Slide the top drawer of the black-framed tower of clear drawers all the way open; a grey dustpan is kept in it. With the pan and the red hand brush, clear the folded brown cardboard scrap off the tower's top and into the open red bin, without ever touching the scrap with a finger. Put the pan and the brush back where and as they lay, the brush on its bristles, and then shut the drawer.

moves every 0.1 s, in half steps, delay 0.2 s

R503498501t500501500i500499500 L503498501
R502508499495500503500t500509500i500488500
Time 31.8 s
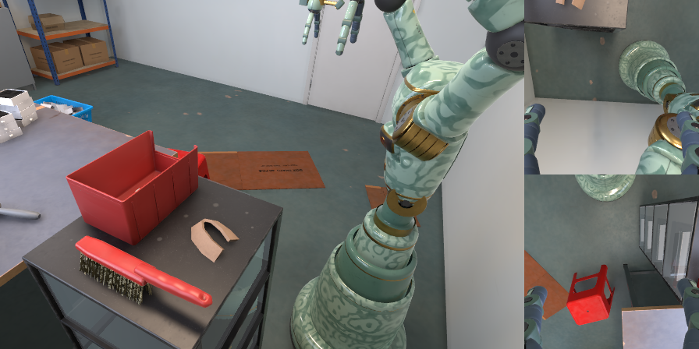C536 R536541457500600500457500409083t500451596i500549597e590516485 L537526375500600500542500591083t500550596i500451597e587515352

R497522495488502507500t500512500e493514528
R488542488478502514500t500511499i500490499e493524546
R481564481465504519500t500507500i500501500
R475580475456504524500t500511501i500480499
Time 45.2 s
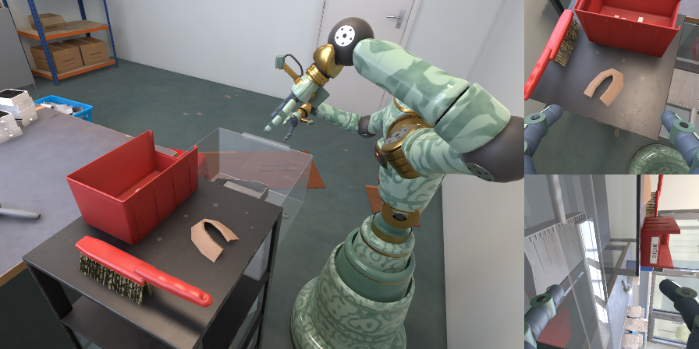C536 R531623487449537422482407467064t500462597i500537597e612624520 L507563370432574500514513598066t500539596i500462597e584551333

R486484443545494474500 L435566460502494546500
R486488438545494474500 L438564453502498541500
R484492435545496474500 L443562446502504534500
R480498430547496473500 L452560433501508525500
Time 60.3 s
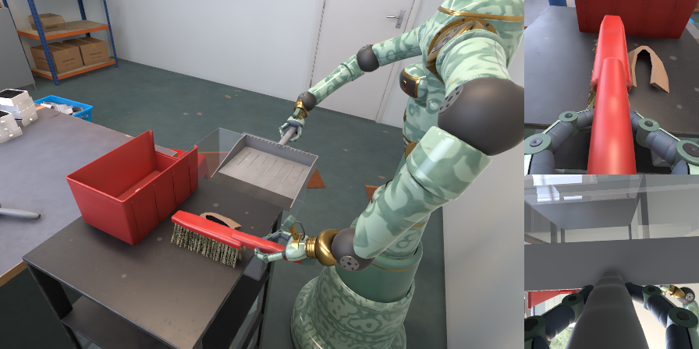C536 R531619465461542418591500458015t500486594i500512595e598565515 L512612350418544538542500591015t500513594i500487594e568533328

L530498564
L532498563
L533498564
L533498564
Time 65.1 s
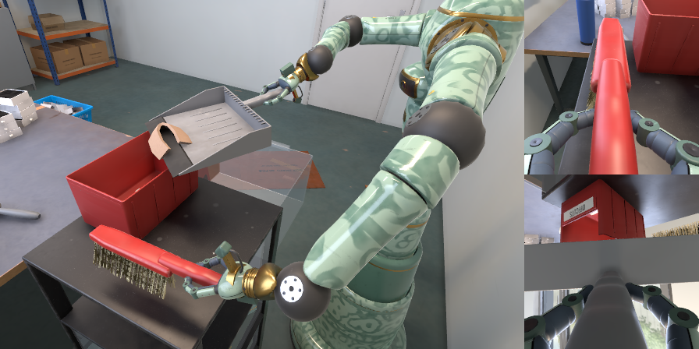C536 R507569423426552457550500414015t500486594i500512595e569535494 L485599320417540539543500590015t500513594i500487594e562542332

R477440486512500478500e484440444
R478442488512500478500e485462441
R480442486512500478500
R484452489510500482500
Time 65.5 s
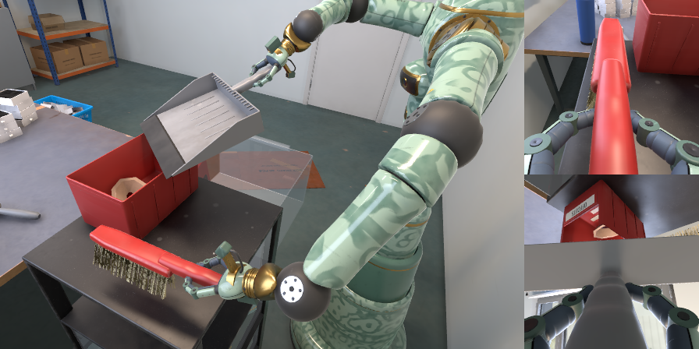C536 R500557419437569464550500414015t500486594i500512595e566522484 L485599320417540539543500590015t500513594i500487594e561542332

R490466492506500487500 Lt500468475i500541449
R498480497503500493500
R503490501
hold
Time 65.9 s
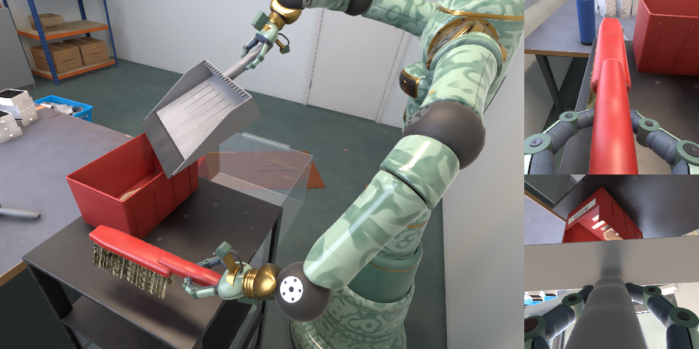C536 R497549417447579469550500414015t500486594i500512595e565518475 L485599320417540539543500590015t500513594i500487594e562542332

R504496502
hold
hold
R519498507498504504500
R536500513497508507500
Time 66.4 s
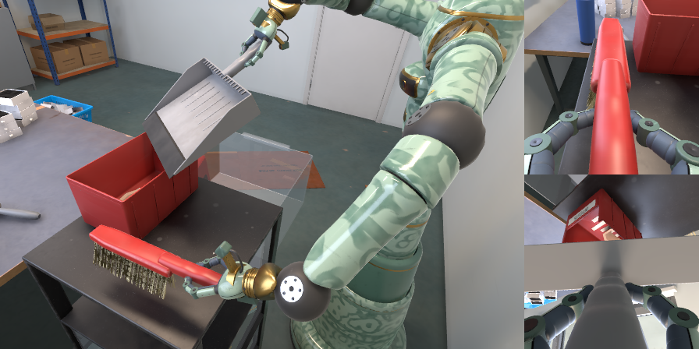C536 R496548417447579469550500414015t500486594i500512595e565518475 L485599320417540539543500590015t500513594i500487594e562542332

R561502523495512510500
R578504532490518513500e525472567
R576510547490522513500e527480568
R559520562493526511500e526496561
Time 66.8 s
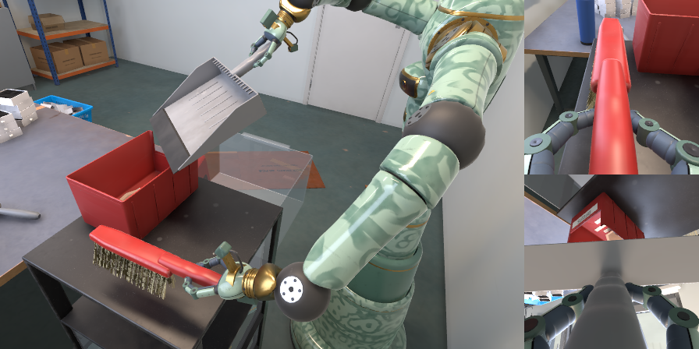C536 R505549420441576471544500410015t500486594i500512595e569514487 L485599320417540539543500590015t500513594i500487594e562542332

R538528577495532508500
R522534590497534507500
R514536595497534507500
R510538593497534507500
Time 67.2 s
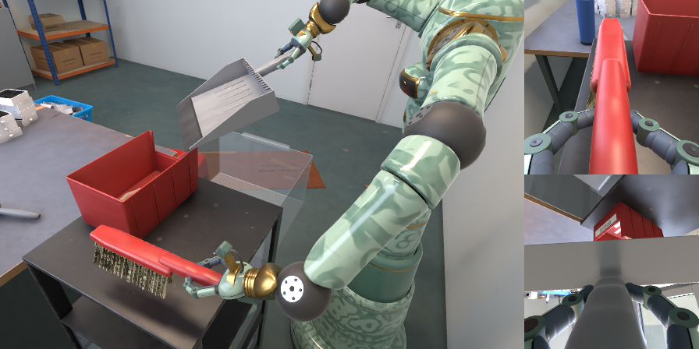C536 R516554435431570482524498403015t500486594i500512595e575514500 L485599320417540539543500590015t500513594i500487594e562542332

R508540577499536506500
R504544552501536502500
R494550506500538496500
R485556467498540489500
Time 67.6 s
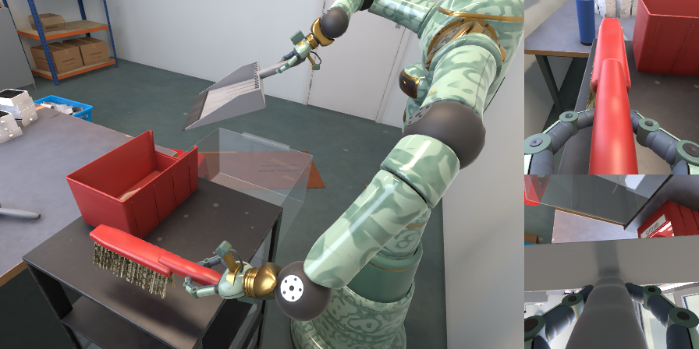C536 R517563453427568500498497400015t500486594i500512595e578521507 L485599320417540539543500590015t500513594i500487594e562542332

R482558443499540487500e443532404
R482554436499536487500
R489540448499528491500
R496526467500518496500
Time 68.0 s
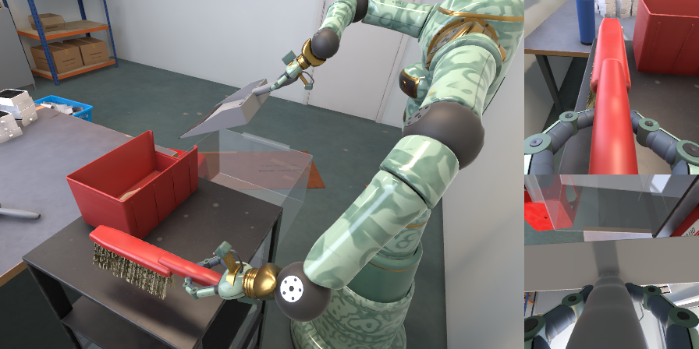C536 R513576446436575520469498405015t500486594i500512595e567528489 L485599320417540539543500590015t500513594i500487594e561542332

R499510487501510497500
hold
hold
Lt500468474i500541450
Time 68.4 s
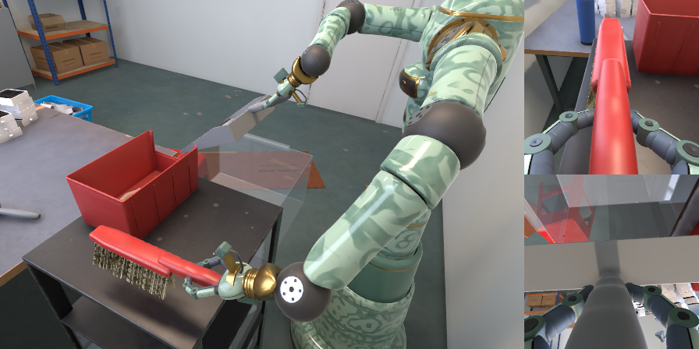C536 R511581440443578527457500410015t500486594i500512595e565531482 L485599320417540539543500590015t500513594i500487594e562542332

hold
hold
Re500502496 L504494502e498504501
Re498504497 Le499504498
hold
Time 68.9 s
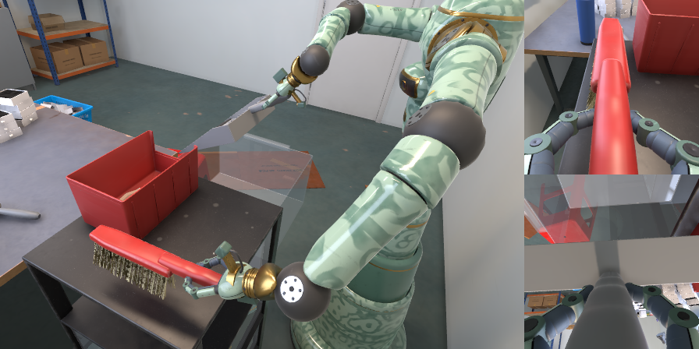C536 R511581440443578527457500410015t500486594i500512595e565531482 L485599320417540539543500590015t500513594i500487594e562542332

R503494501502500503500e499510498 Le504508495
Re499512498 Le507508493
Re498514501 Le507510493
Re498514501 Le507510496
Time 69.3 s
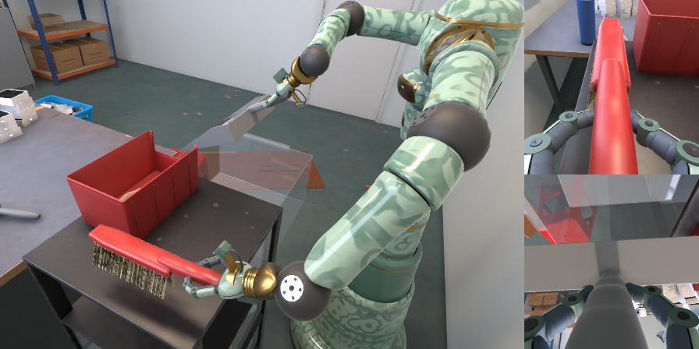C536 R511582440443577527458500409015t500486594i500512595e565533483 L485599320417540539543500590015t500513594i500487594e563542331

Re498516501 Le509512495
Re500516500 L504494502e509514495
Re500516500 Le509514495
Re500516500 Le508514498
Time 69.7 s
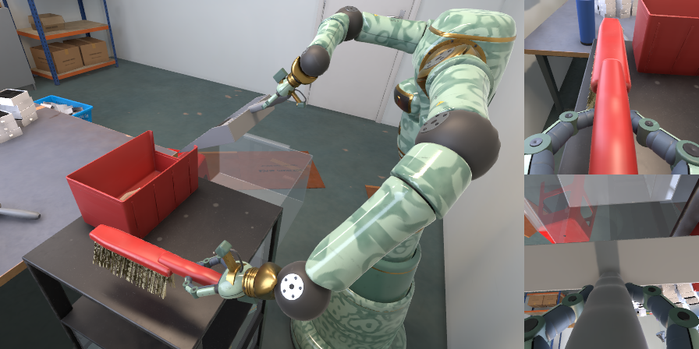C536 R511581440443577527458500409015t500486594i500512595e565537484 L485599320417540539543500590015t500513594i500487594e566544329

Re499516498 Le508516498
Re499516498 Le506516499
Re499516498 Le504516500
Re499518498 Le507518500
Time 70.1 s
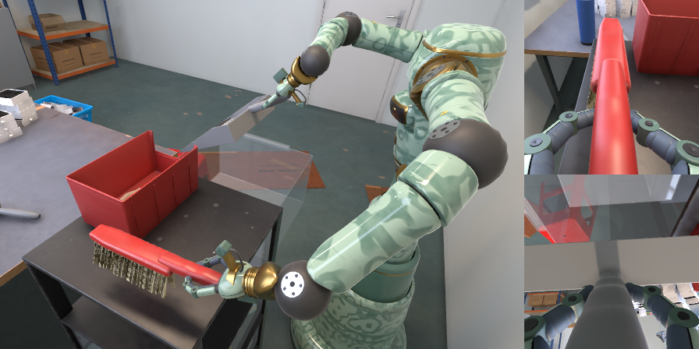C536 R511581440443577527457500410015t500486594i500512595e565540484 L485599320417540539543500590015t500513594i500487594e568546328

Re499520498 Le507520500
Re499520498 Le507520500
Re501518497 Le506520501
Re501520497 Le504520502
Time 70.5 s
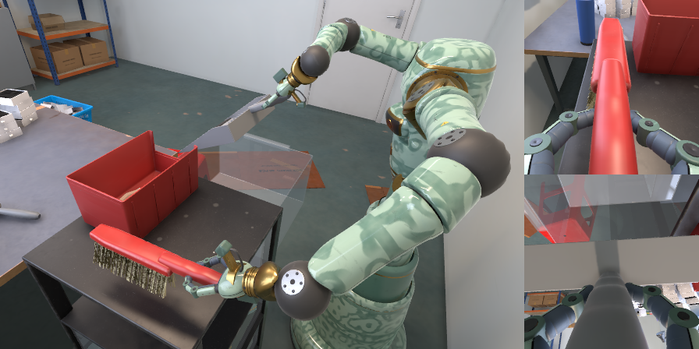C536 R511581440443577527458500409015t500486594i500512595e565544484 L485599320417540539543500591015t500513594i500487594e570549328

Re500522496 Le504520502
Re500520496 Li500542451e504520502
Re500520496 Le502520503
Re500520496 Le500520504
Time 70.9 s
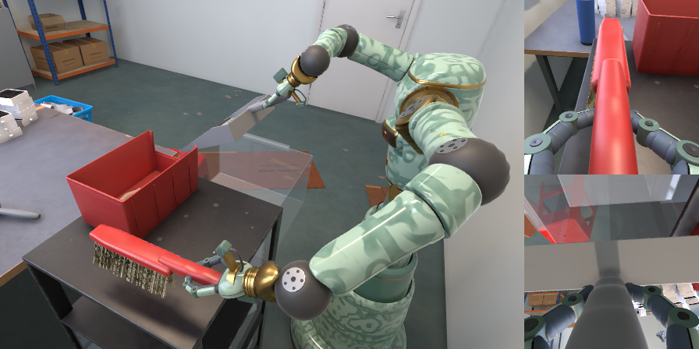C536 R511581440443577527457500410015t500486594i500512595e565548485 L485599320417540539543500591015t500513594i500487594e572552329

Re500522496 Le501520506
Re500522496 L504498502e500522507
Re499522494 Le500522507
Re500518496 Le499518506
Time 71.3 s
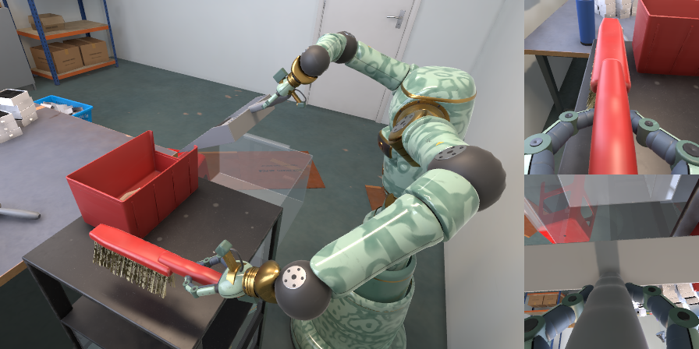C536 R511581440443577527457500409015t500486594i500512595e565553484 L485599320417540539543500590015t500513594i500487594e573556330

R506498501e500512496 Le498514504
Re500510496 Le497512502
hold
R503500501e500506496 L503500501e496510500
